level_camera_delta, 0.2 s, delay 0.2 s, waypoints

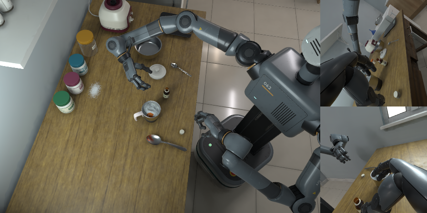R -28 1009 651, 82 56 -11, -13 -1 -99, 70, tips 17 3 123, 27 90 125, 6 90 124, -13 40 67. L 212 1017 411, -47 87 17, 30 34 -89, 59, tips 16 -9 123, 27 -85 125, 6 -85 124, -13 -40 66. Camera 1920, 3 89 45, 100 -3 0

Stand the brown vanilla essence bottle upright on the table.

done
